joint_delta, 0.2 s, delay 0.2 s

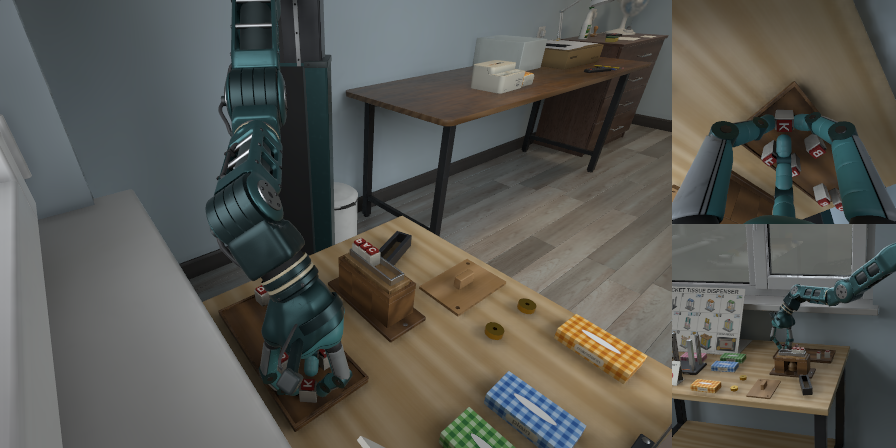R joints -10 45 40 34 -62 120, 632 156 35, 0 0 -100, -49 -87 0, 20, tips 0 -20 153, 18 10 152, -13 8 150. Torso joints 642. Base. Camera 943 224 470, -85 -8 -53, -8 100 -2

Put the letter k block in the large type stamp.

R500499501500500500485t500504499i494497498m499500500 T536 B500500500
